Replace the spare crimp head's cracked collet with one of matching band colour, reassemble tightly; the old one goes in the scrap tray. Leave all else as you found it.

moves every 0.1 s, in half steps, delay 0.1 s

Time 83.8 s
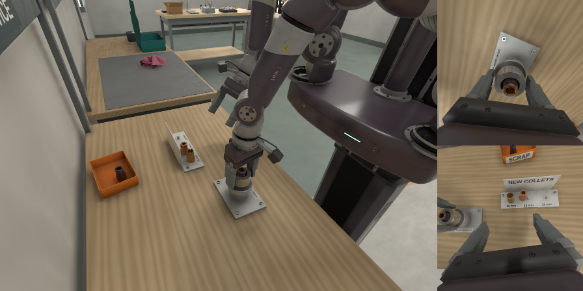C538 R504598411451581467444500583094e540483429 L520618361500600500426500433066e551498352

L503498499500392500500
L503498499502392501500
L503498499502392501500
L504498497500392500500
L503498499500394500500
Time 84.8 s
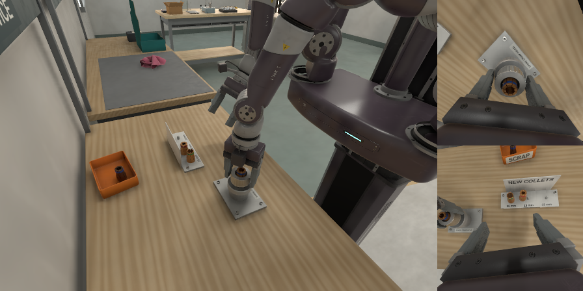C538 R504598411451581467444500583094e540483429 L520618361500600500592500461066e550498352

hold
L503498499500500500460
L503498499500500500460
L503498499500502500460
L503498499500502500490
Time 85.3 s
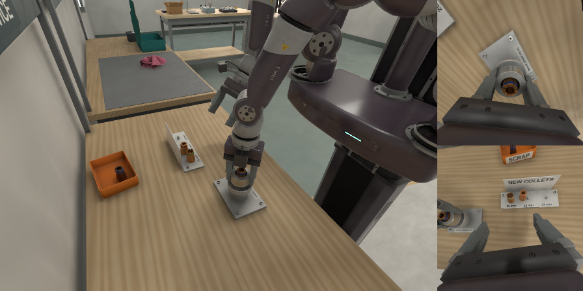C538 R504598411451581467444500583094e540483429 L520618361500600500596500471054e550498352

L503498499500508500490
L503498499500544500490
L503498499500586500500
L503498499500604500500
L503498499500606500500
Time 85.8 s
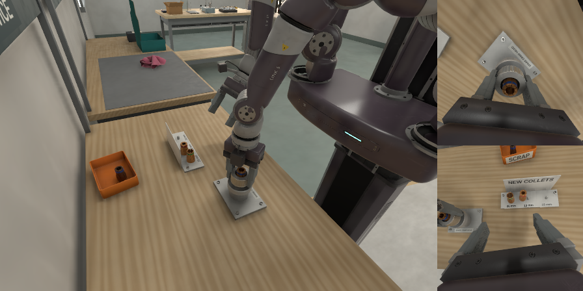C538 R504598411451581467444500583094e540483429 L520618361500600500581500441054e550498352

L503498499500608500500
L503498499499608502500
L503498499499608502500
L503498499499608502500
L503498499499608502500
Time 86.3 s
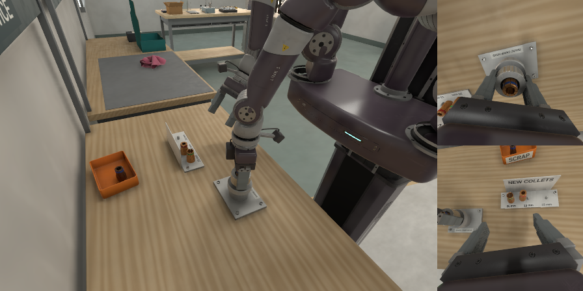C538 R504598411451581467444500583094e540483429 L520618361500600500493500400054e550498352

L503498499499608502500
L503498499499608502500
L503498499499608502500
L503498499499606502500
L503498499499608502500
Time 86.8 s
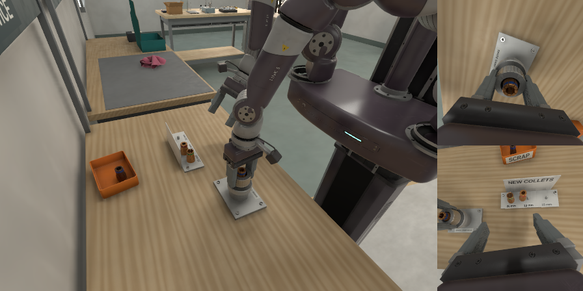C538 R504598411451581467444500583094e540483429 L520618361501600500411501454054e550499352

L501498498499608502500
L501498498499606502500
L501498498499608502500
L501498498499608502500
L501498498501608503500
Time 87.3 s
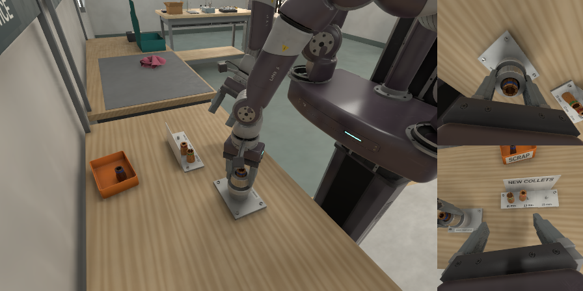C538 R504598411451581467444500583094e540483429 L520618361501600500414501551054e550499352

L501498498501606503500
L501498498501608503500
L501498498501602503500
L503498499499566502500
L503500499500526500500
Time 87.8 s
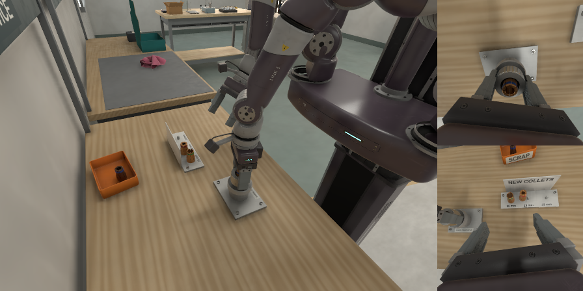C538 R504598411451581467444500583094e540483429 L520618361500600500494500600054e551499352

hold
hold
L503500499500506500518
hold
hold
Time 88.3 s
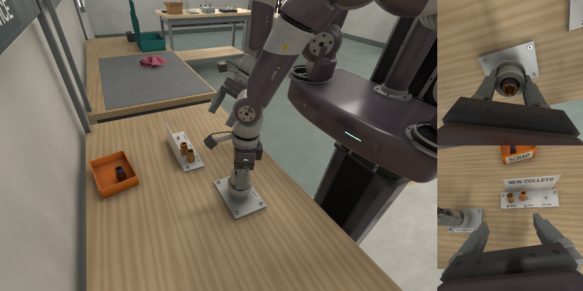C538 R504598411451581467444500583094e540483429 L520618361500600500504500600056e551499352

hold
L504494497
L505474498
L505452498
L508438493497500505500
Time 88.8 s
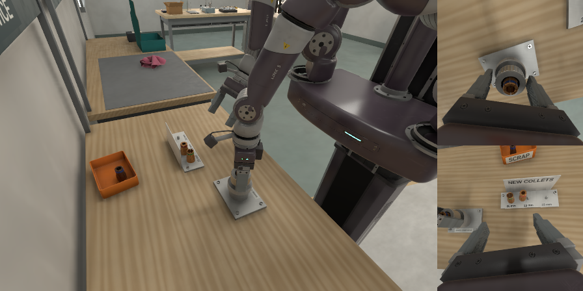C538 R504598411451581467444500583094e540483429 L520616360500600500506500600072e551497352

L516436481493500510506
L529448461487498518500
L542464444482498525505
L548472441482500529500
L548474441481500531504
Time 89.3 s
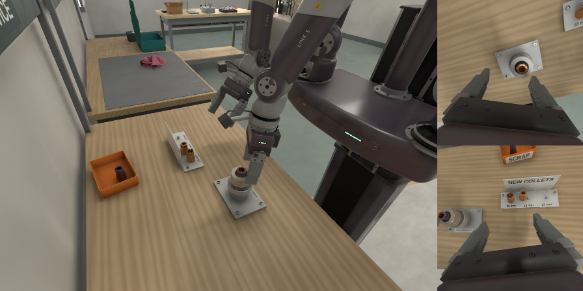C538 R504598411451581467444500583094e540483429 L525602353487599491505510599083e564484349

Re498500499 L549474439478500532500e615506472
Re496500498 L548476436477500531505e595502476
L544476439479498530500e557488487
Re505498498 L539476445481498526500e526480497
L529482461486500520500e509484500
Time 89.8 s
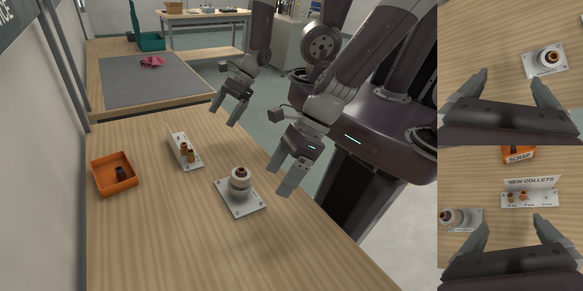C538 R504598411451581467444500583094e539483429 L538595336459587474500528596092e589482343

L521490474491500515500
L511494485
hold
hold
hold
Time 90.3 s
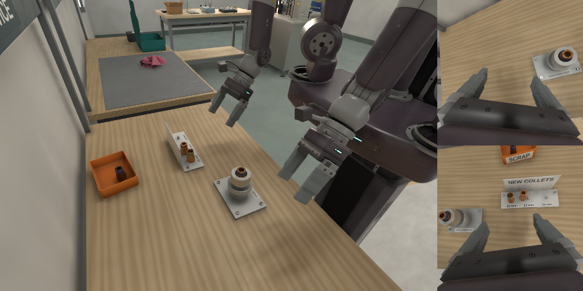C538 R504598411451581467444500583094e540483429 L542592330449580468496535594092e591480342

hold
hold
L500500500
hold
hold
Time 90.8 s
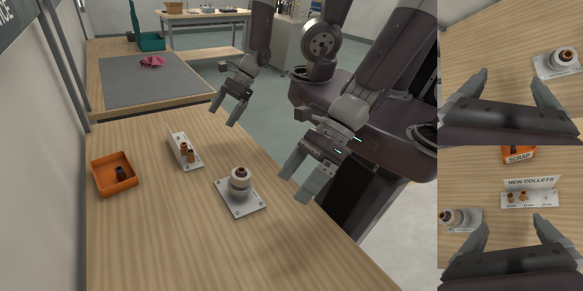C538 R504598411451581467444500583094e540483429 L542592330449580468496535594092e591480343

hold
hold
hold
hold
hold
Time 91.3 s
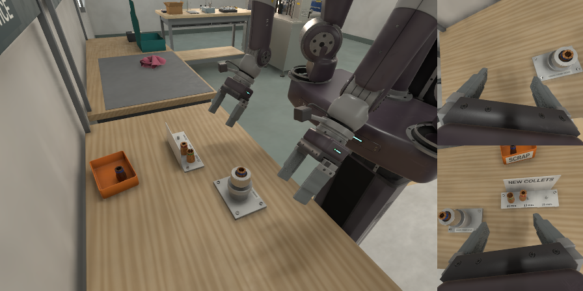C538 R504598411451581467444500583094e540483429 L542592330449580468496535594092e591480343

done
